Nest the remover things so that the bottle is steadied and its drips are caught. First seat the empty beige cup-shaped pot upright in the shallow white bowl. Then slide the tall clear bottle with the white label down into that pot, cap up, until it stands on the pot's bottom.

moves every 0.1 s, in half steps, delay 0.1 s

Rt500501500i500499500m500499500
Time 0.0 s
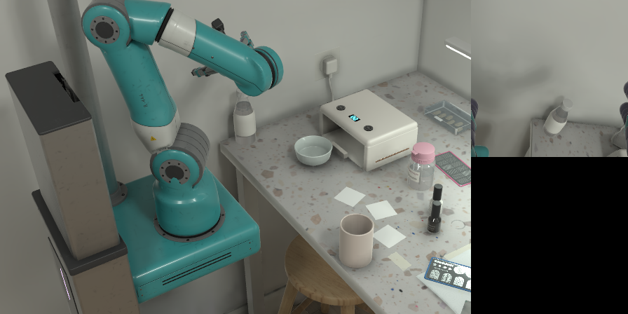C536 R483662558469531590585466541106t500437622i510562623m490562623e440620516

R509506495497504502500t500509500i500495500m500495500
R518514487491512508500t500505500
R528520481482518513500t500504500i500496500m500496500
R535524476477518516500t500503500i500496500m500496500
R538526474474516516500i500496500m500496500
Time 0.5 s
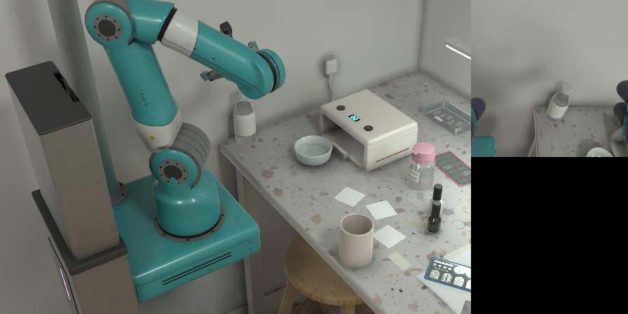C536 R488666555475538589590476535099t500443623i510557624m490557624e442620517

R540526473472516515500
R537524475470516511500t500505501i500496501m500496501
R535522476468516510500t500501499i500499499m500499499
R532520476468518510500t500505501i500496501m500496501
R532520476470520509500t500512501i500490501m500490501
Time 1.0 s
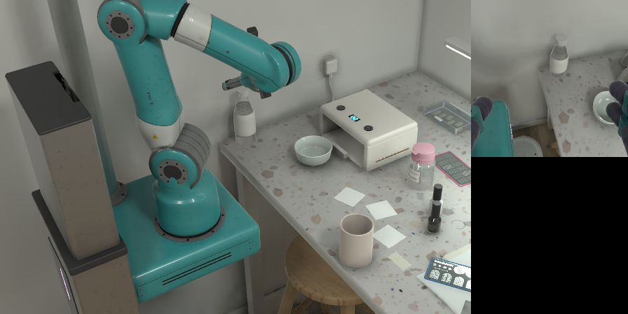C536 R498673547482558579597497525089t500448623i510551624m490551624e447618516

R530520477472520508500t500498499i500502499m500502499
R528520476473522505500i500504499m500504499
R528518476473524505500
R528518476475524506500
R526518477475526506500t500499500
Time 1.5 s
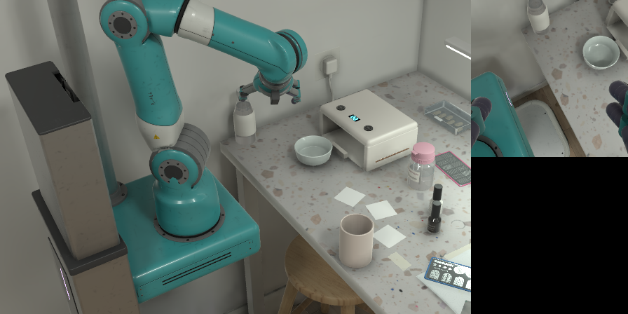C536 R506679540492576564600508503090t500447622i510552623m490552623e448618515

R525516476476528503500
R523516477478530502500
R525516476480530503500
R524516474483530503500
R522516475482532501500
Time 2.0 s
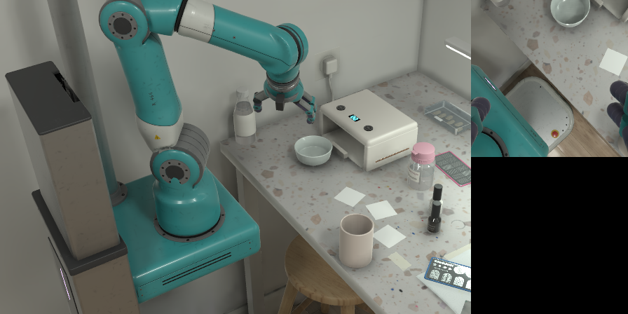C536 R514684533504587548596509475092t500446622i510552623m490552623e448618515

R520516476484532500500
R522514475486532499500
R524514474487534498500
R522514475488534500500
R521514473490534499500
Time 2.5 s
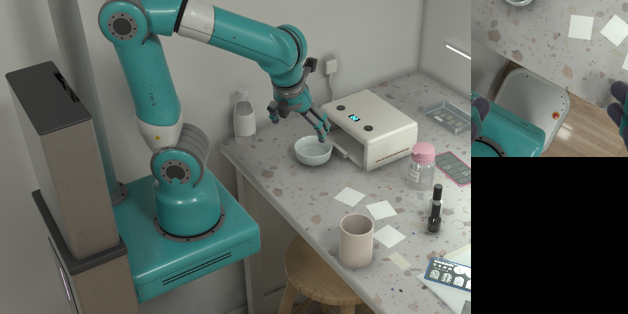C536 R520688526516593533584505445092t500446622i510552623m490552623e448618514

R523516472489536497500
R522516475492536498500
R522516475493534497500
R523516472495534496500
R525516471495536496500
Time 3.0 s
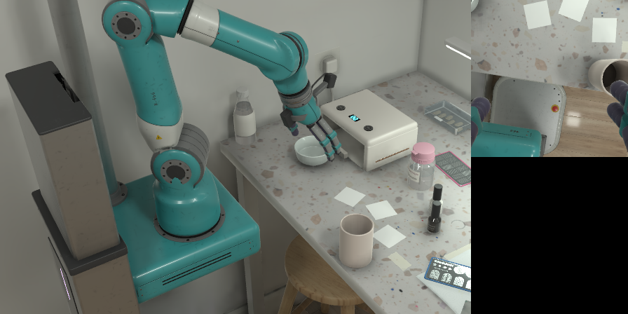C536 R526692519525595520564500423092t500446622i510552623m490552623e449618514

R525516471495536496500
R525516471497536495500
R523518469500536496500
R523522469500536496500
R526526470500534496500
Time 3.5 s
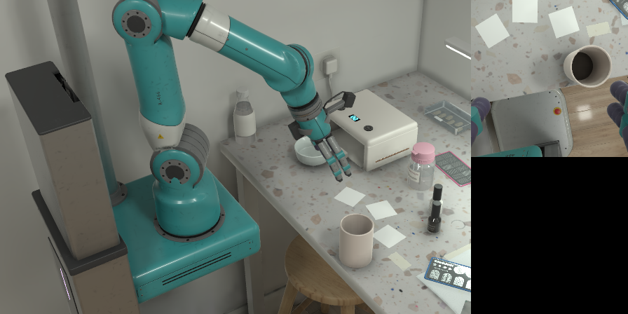C536 R533697509534594507530496405092t500446622i510552623m490552623e454617514

R526528470501534497500
R526534470502536499500
R526540470502536499500
R525550471504534502500
R520562476505532504500
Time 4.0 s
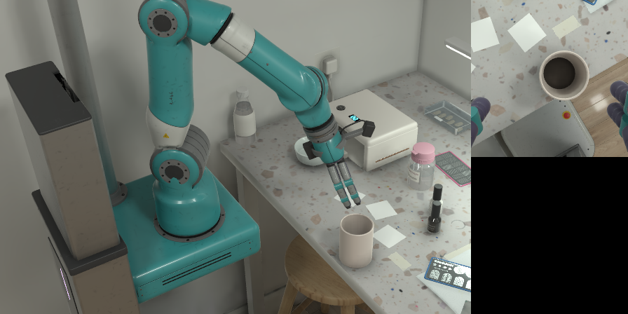C536 R541707501536593497497498400092t500446622i510552623m490552623e465617512

R515560482504524507500
R508550490503514510500
R502532496502506508500
R500512500499502503500
hold
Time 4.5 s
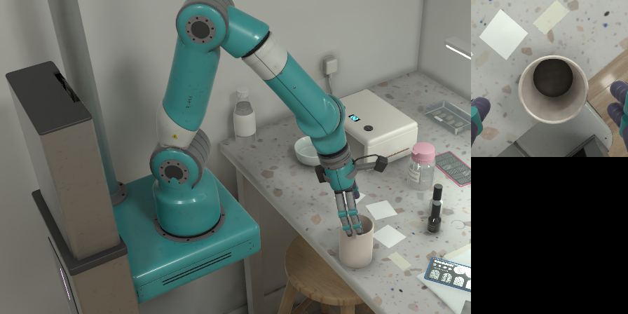C536 R543720498529596495482501402092t500446622i510552623m490552623e480620509

hold
R502502499t500501500
R505512497t500504500i500499500m500499500
R507526496t500508501i500496501m500496501
R507538496t500502500i500499500m500499500
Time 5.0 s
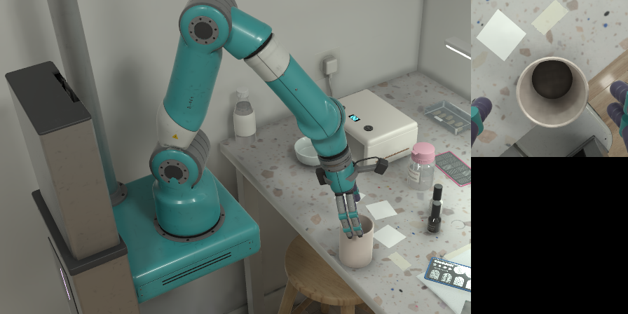C536 R544722497529596495482500402089t500449622i510552623m490552623e482620509

R502542496t500504501i500497501m500497501
R499538498t500498500i500501500m500501500
R498530501t500503500i500497500m500497500
R500516500t500499499i500499499m500499499
Rt500502500i500499500m500499500
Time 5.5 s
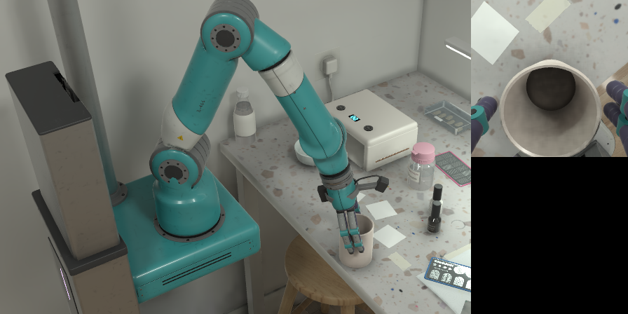C536 R544731497529596495482500402082t500453623i510549624m490549624e490623507

R500500500t500508500i500495500m500495500
Rt500501500i500499500m500499500
Rt500503500i500496500m500496500
Rt500502499i500495499m500495499
Rt500508499i500490499m500490499
Rt500499500i500499500m500499500
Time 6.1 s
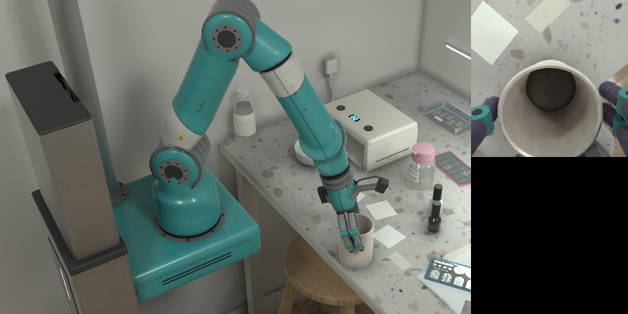C536 R544731497529596495482500402070t500458622i510542623m490542623e491623507

Rt500505500i500495500m500495500
Rt500501500i500495500m500495500
Ri500495500m500495500
Ri500499500m500499500
Rt500506500i500496500m500495500
Rt500512499i500492499m500491499
Rt500513499i500490499m500490499
Rt500515498i500488499m500487499
Rt500515498
Rm500488499
Rt500513499i500490499m500489499
Rt500512499i500491499m500490499
R500498500t500511499
R500484500m500491499
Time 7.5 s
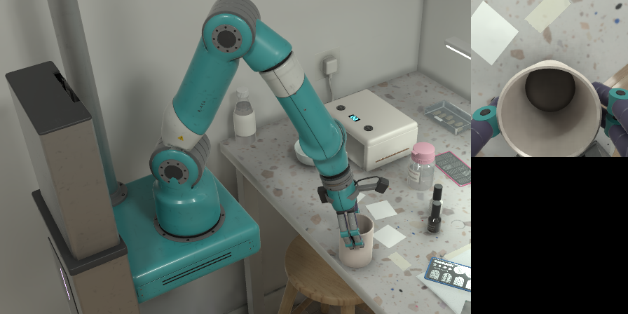C536 R544731497529596495482500402059t500462622i510535623m490536623e491623507

R499464503i500492499
R497442514500494500500
R495428531500488500500
R490440560500480500500i500494500
R485464587500472500500t500510499
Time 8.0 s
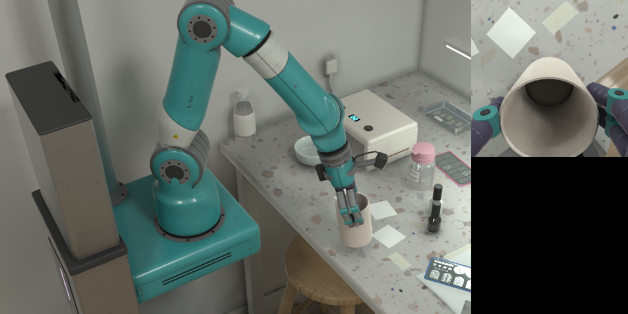C536 R544718502529595496488500401058t500462622i510533623m490536623e481620510

R485486598501466502500t500509499i500496500
R483498599501464502500t500508500i500497500m500492500
R483502599503462501500t500507500
R483502599503462501500i500498500
R483502599503464501500i500497500
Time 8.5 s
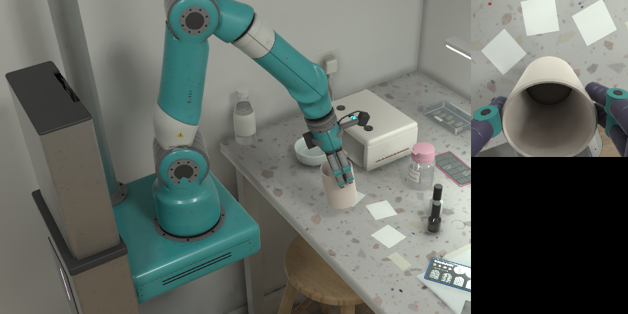C536 R539715528529596505520499402058t500462622i510533623m490536623e474618515

R482504602503464501500t500509499m500491499
R481504603501464502500i500496499
R482504605501464502500
R483502606503464501500
R482502605503466501500
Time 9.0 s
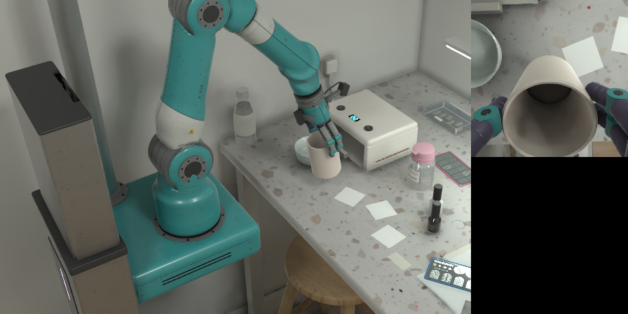C536 R535716556525596514551499414058t500463622i510533623m490536623e477619522

R481504600503470501500t500507499i500497500
R484504594503474501500
R486502574503480501500m500492499
R491500550502486499500
R497500525t500507500
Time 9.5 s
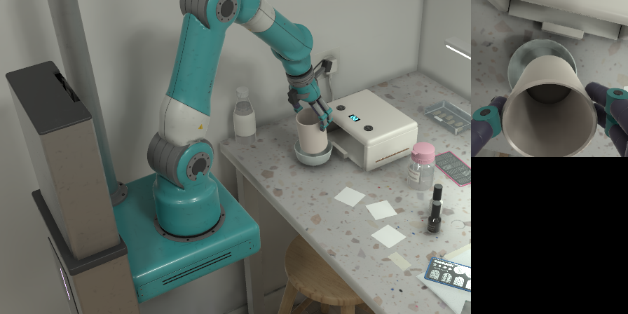C536 R531717580521596520570500428058t500462622i510533623m490536623e481622532

hold
R501500502503500501500
hold
hold
R505514504492500507500t500509499
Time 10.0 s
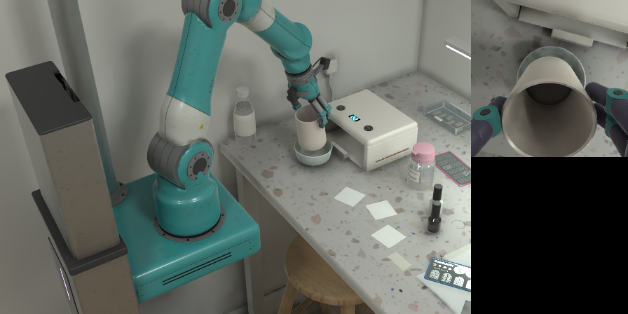C536 R531717582521596521571500429058t500462622i510533623m490536623e482623533

R511530507484500512500
R513538511482500513500
R509536511484500512500t500507500
R504528507
R501520502
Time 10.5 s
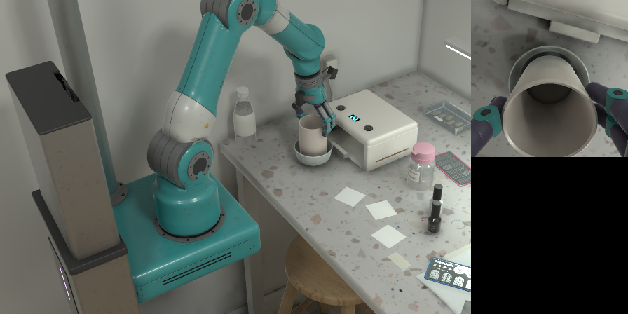C536 R533726584511599508571498430058t500462622i510533623m490536623e489629541

R499510498
hold
Rt500508499
hold
R500502500499500503500t500506500m500493500
Rt500502500i500499500m500498500
R502502499500500500500t500499500i500501500m500501500
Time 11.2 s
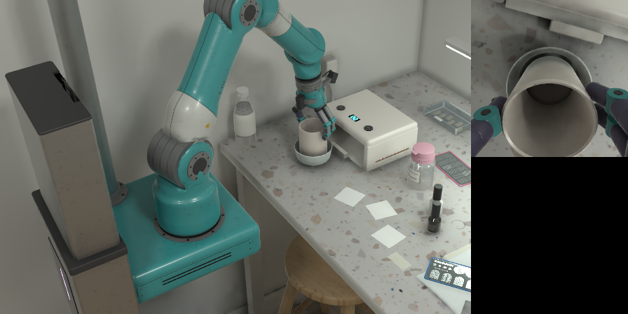C536 R533728584510599508571499430058t500463622i510533623m490536623e491630543

Rt500498500i500502500m500502500
R500500500t500497500i500504500m500503500
Rt500496500i500505500m500504500
Rt500493500i500510500m500507500
Rt500495500i500508500m500505500
hold
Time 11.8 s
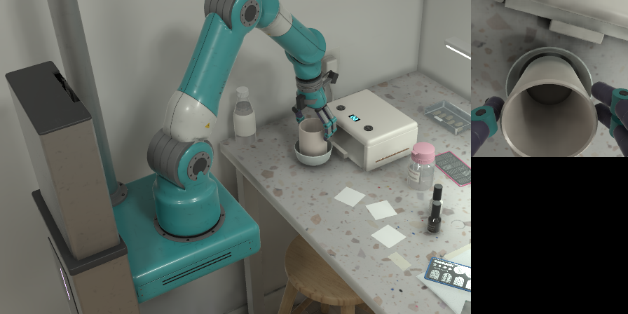C536 R533728584510599508571498430069t500457622i510539623m490541623e491630543

hold
hold
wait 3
R500484500t500498500i500502500m500503500
R500462500t500505500i500495500m500495500
R497438502500498500500t500509500i500494500m500494500
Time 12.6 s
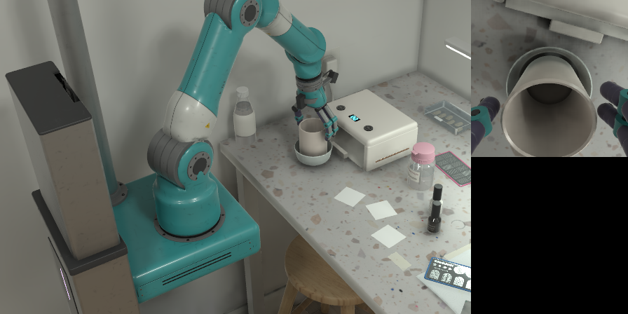C536 R533726584510599508571498430077t500454622i510545623m490545623e490630542

R491422505502494499500t500505500i500497500m500496500
R478426511506484499500t500501500i500497500m500497500
R466440518510472497500t500505500i500495500m500495500
R459460520511468495500t500501500m500495500
R457476522514468496500t500502500i500495500m500495500
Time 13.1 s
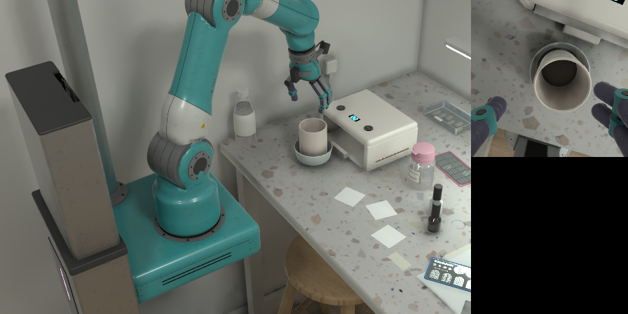C536 R528708587511598514579500439064t500460622i510539623m490539623e482624535

R457490522514468496500t500502500
R460496522512468497500
R460500522512466497500t500503500
R460502519513468499500t500504500i500496500m500496500
R462502518513468499500t500509499i500492499m500492499
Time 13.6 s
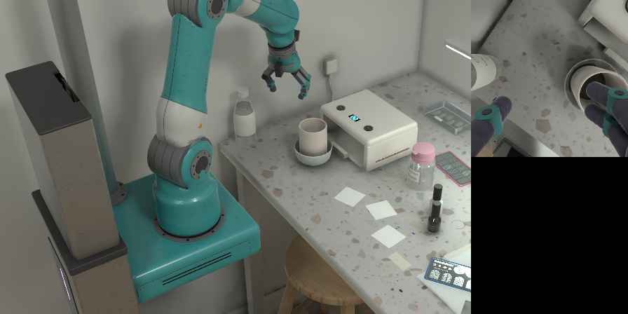C536 R517705593509595529594502466056t500464622i510534623m490534623e476621531

R463500520515468498500t500501500i500500501m500501500
R461500521515468498500t500498500i500503500m500503500
R460502522513466499500
R460502522513466499500
R459502520512468500500
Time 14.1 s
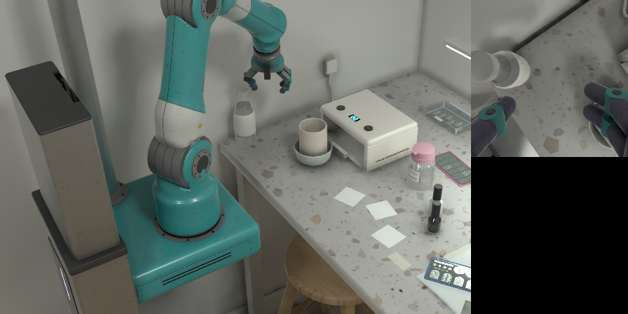C536 R506705599500591542600502497052t500466622i510533623m490533623e473620530

R455500523513468502500
R453502526513468502500
R458502523510472501500
R466502518507478500500
R481500511505488501500
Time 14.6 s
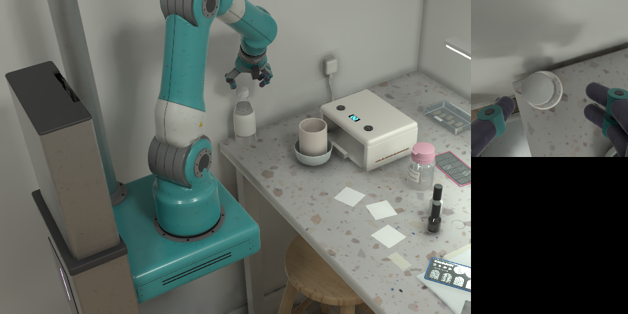C536 R494706606486586549596500526054t500466622i510534623m490533623e473620531

R493500504
hold
hold
R500516500500498500500
R500530500t500503500i500497500m500497500
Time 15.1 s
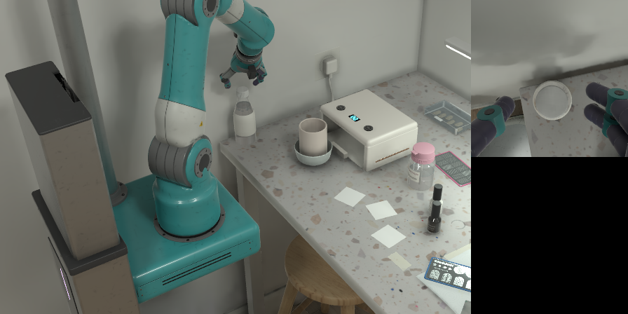C536 R491706607483585551595500531054t500466622i510534623m490533623e473621532

R500532500t500504500
R500528500t500502500
R500518500t500504500i500497500m500497500
Rt500500501i500499500m500499500
Rt500499500
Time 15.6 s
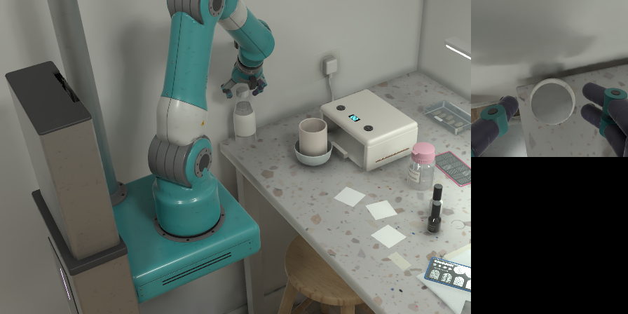C536 R491713607483585550595500532048t500469622i510531623m490531623e475622536

Rt500504500i500496500m500496500
Rt500512499i500488500m500488500
Rt500512500
hold
Rt500504499i500497500m500497500
